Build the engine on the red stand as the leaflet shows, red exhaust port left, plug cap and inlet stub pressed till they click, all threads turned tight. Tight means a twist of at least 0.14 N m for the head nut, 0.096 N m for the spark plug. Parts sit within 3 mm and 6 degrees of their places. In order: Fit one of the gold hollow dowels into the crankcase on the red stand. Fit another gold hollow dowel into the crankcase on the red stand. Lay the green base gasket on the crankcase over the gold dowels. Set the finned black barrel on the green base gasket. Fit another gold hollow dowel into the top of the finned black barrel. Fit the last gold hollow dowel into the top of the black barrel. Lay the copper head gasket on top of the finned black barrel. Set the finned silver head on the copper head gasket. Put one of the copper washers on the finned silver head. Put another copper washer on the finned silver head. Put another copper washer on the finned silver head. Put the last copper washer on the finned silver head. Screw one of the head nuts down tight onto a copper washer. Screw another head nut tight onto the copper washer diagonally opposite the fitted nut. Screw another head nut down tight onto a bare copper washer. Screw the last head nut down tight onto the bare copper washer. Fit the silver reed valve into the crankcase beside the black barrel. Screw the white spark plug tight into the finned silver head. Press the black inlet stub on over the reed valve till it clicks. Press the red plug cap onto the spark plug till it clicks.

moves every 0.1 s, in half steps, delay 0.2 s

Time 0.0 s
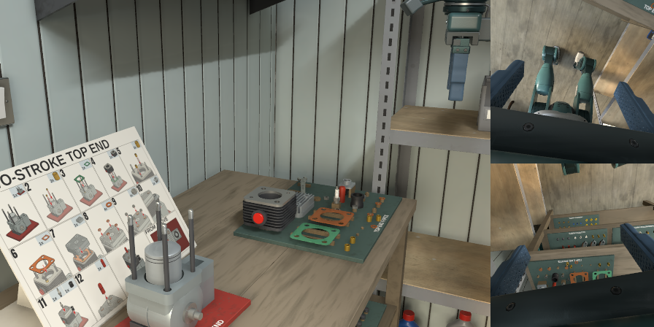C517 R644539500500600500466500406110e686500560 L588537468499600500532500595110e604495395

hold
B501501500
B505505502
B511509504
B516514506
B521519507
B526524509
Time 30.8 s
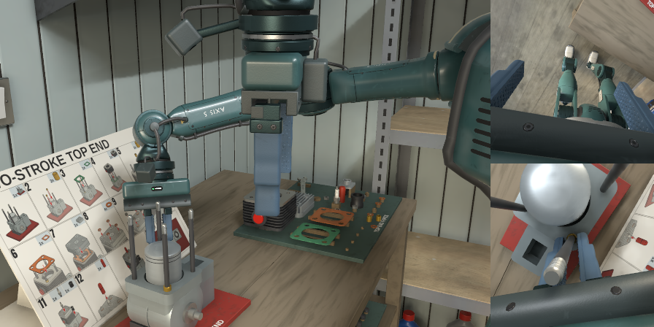C517 R464603450508594468403500475014e531538489 L508544368500600500515500599110e534485298

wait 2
R500480500
R500460500
R499444501
R500438500e500462508
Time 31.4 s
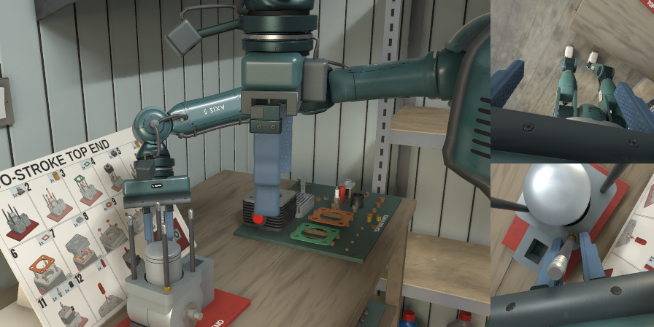C517 R464600450508594468403500475019e531537489 L508544368500600500515500599110e534486298

R500432500
R501432501
R504432504
R508436509501500499506
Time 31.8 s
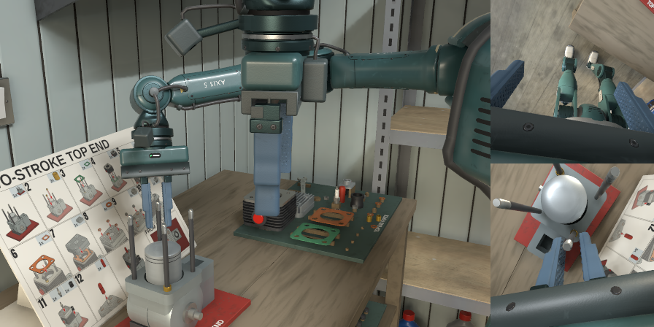C517 R464587450508594468403499475019e531530491 L508544368500600500515500599110e534485298

R526452525503504500500
R546468545506512500516
R566484567507518502500
R582496580508522500512
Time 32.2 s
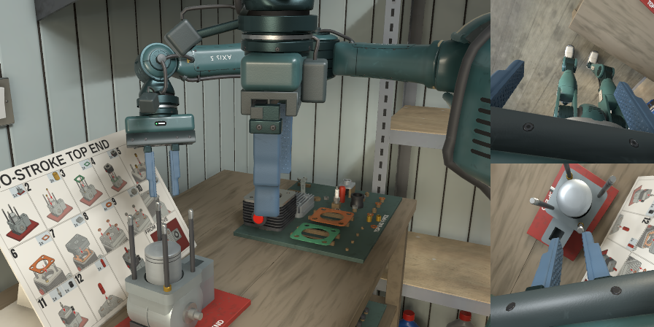C517 R468575454507595469403500477029e533524496 L508544368500600500515500599110e534485298

R590504586511524500500
R591508587511524500513
R591514587511524500500
R590520588511524497512e600496559
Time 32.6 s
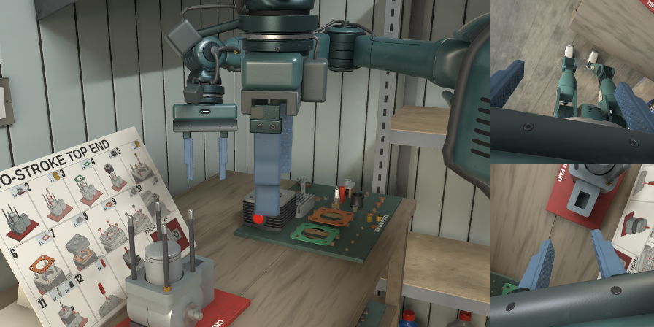C517 R485574470501597476400499494050e549521515 L508544368500600500515500599110e534486298

R588528587511524497500
R588536584511524497512
R588544584513524496500
R586550584513524496513
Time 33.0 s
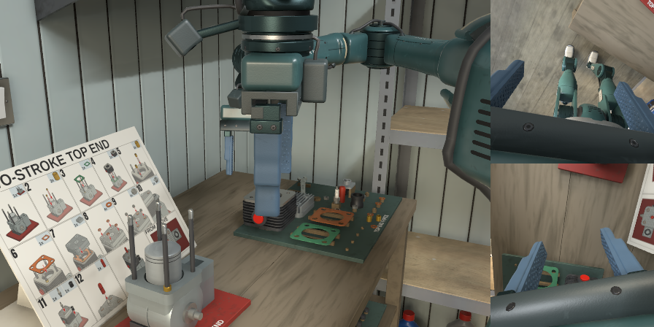C517 R504579489497599484401499512071e571521529 L508544368500600500515500599110e534486298

R583556581513524496500
R580560578513524496512
R577560575510524496500
R575560573510522496507
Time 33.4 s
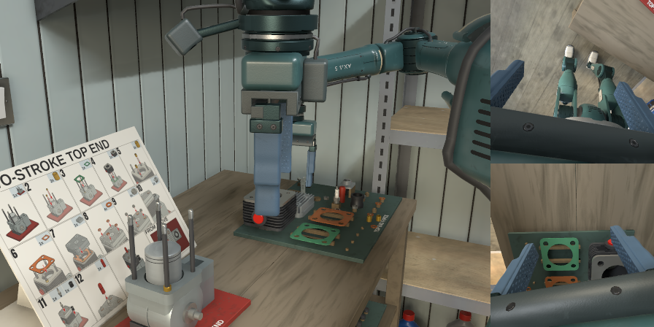C517 R523590506497600493404500530092e592525534 L508544368500600500515500599110e534486298

R562562560510518496500
R546564542507514496500
R528566526503508497500
R515564516
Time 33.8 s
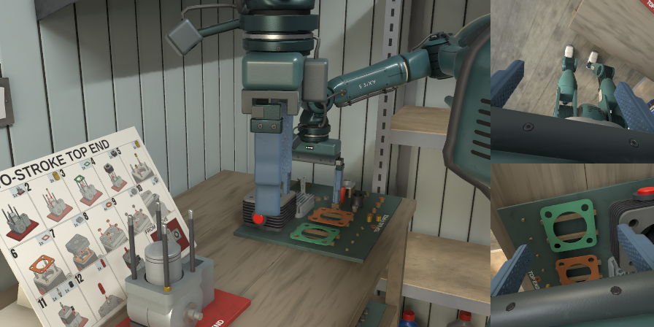C517 R538604520500600501410499543104e607527534 L508544368500600500515500599110e534486298

R506554506
R501538501
R500520500
hold
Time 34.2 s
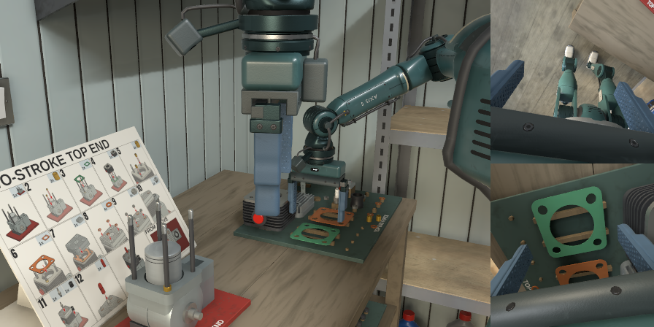C517 R541615523501600501411500545104e607528534 L508544368500600500515500599110e534486298

hold
hold
R499514499
R497528497500502500500
R499532499
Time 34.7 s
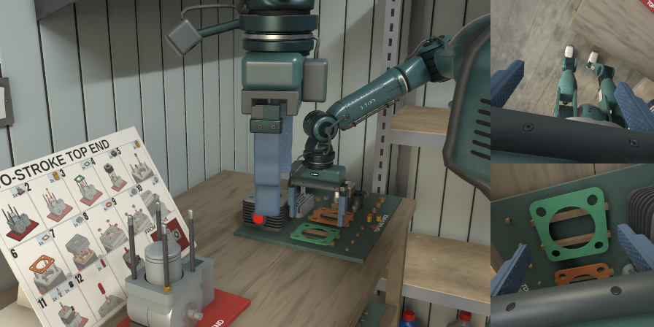C517 R541618523501600501411500545104e606528535 L508544368500600500515500599110e534486298

R500528500
R501524499
R501520499
R500512500
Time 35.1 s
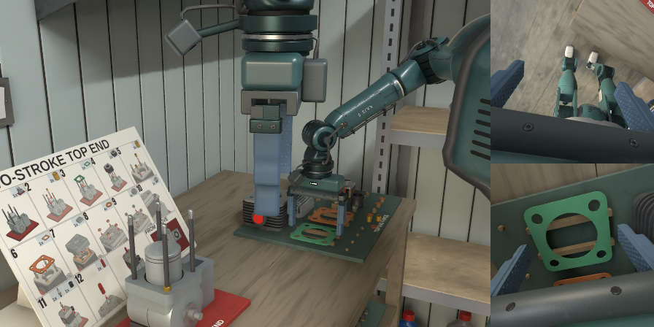C517 R540624523501600501411500546104e603530535 L508544368500600500515500599110e534486298

hold
hold
R500498500500500500497
hold
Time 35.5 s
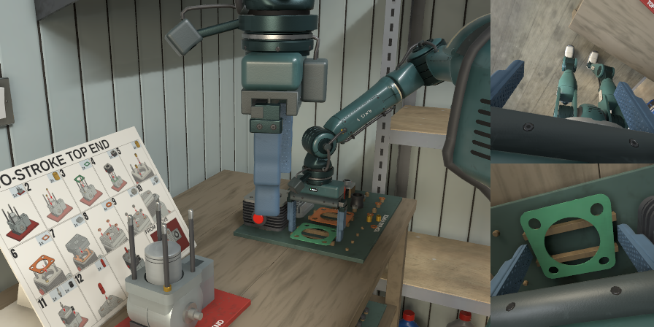C517 R540626523501600502411500546104e601530535 L508544368500600500515500599110e534486298

hold
R500500500500500500497
hold
R500500500500500500497
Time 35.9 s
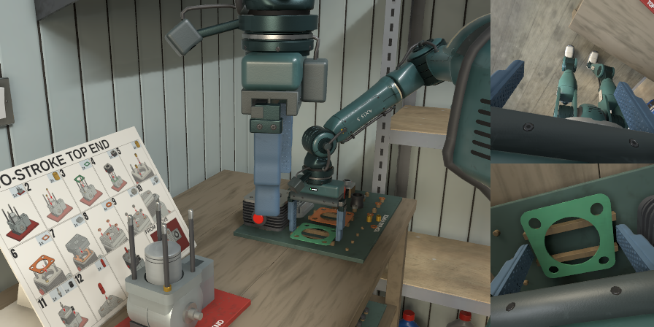C517 R540626523501600502411500546098e601530535 L508544368500600500515500599110e534486298

hold
R500500500500500500497
hold
R500500500500500500497
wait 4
R500482500
R500464500
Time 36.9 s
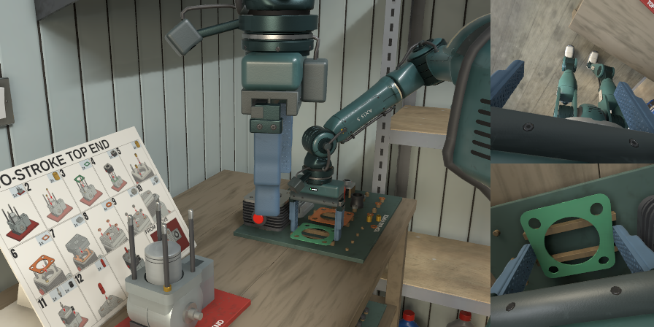C517 R540626523501600502411500546094e601530535 L508544368500600500515500599110e534486298

R500452500
R500450500
R496450498
R494452494
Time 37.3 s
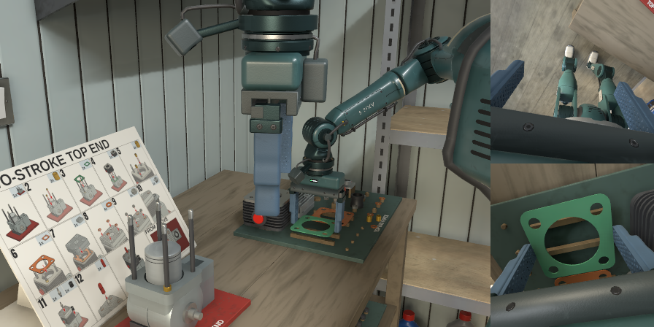C517 R540620523501600501411500546094e605529535 L508544368500600500515500599110e534486298

R488452484
R477452473
R462454454
R448454439500502500500e440492504
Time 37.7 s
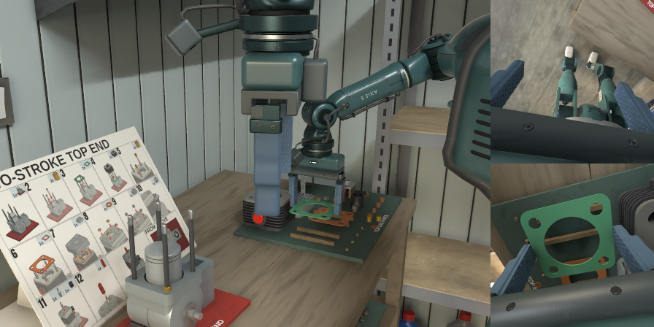C517 R539611522501600501411500546094e607528534 L508544368500600500515500599110e534486298

R437450425e421488501
R428446416e404488495
R427444412501502499500e400486485
R426442413
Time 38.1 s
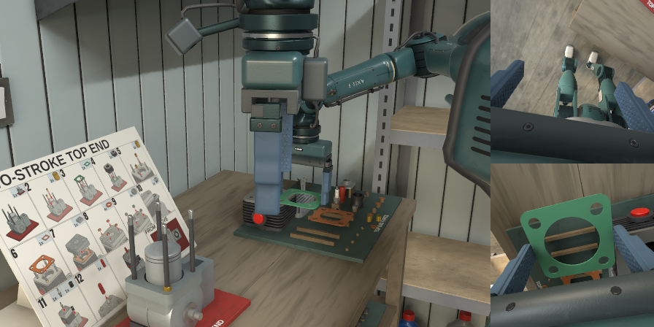C517 R528599509500600502412499547094e596526535 L508544369499600500515500599110e534485298

R426442413
R426444413
R424444412500502500500
R426446410e401472442
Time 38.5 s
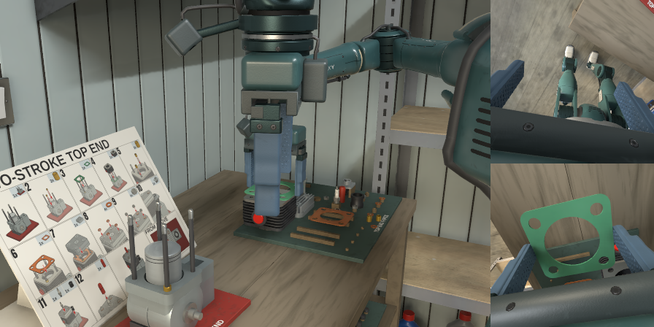C517 R513587491501600503412500548094e574523530 L508544368500600500515500599110e534485298

R424452409500502500500e407468434
R422460409
R419472406500502500500
R416480403
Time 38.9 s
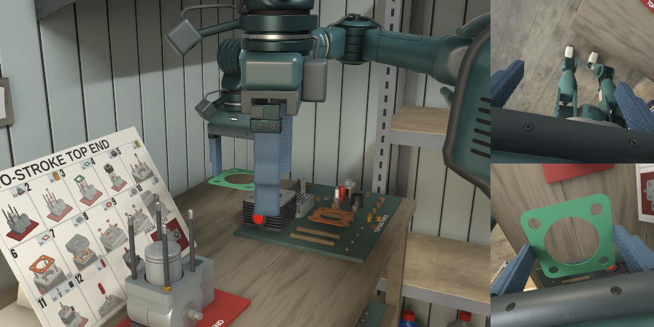C517 R498576474501600503413500549094e553517518 L508544368499600500515500599110e534486298

R420492405500502500500
R423500410
R433508423
R448514439500500503500
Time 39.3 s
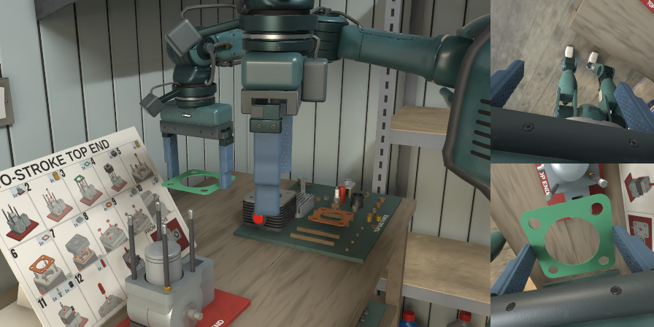C517 R479570451502600503414500550094e535515498 L508544368499600500515500599110e534486298

R470522465
R486530488
R494522500
hold
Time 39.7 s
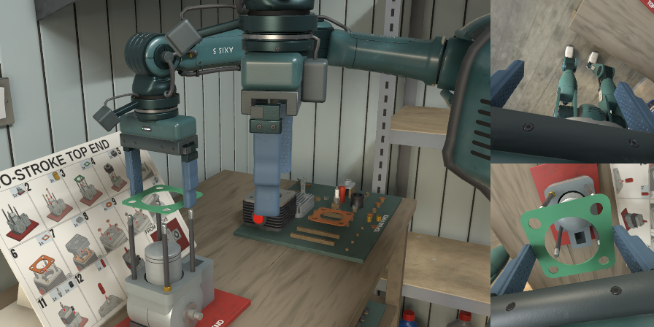C517 R468573438502600503414500551094e527517481 L508544368499600500515500599110e534486298

hold
hold
R501504501
R500508500500502500500
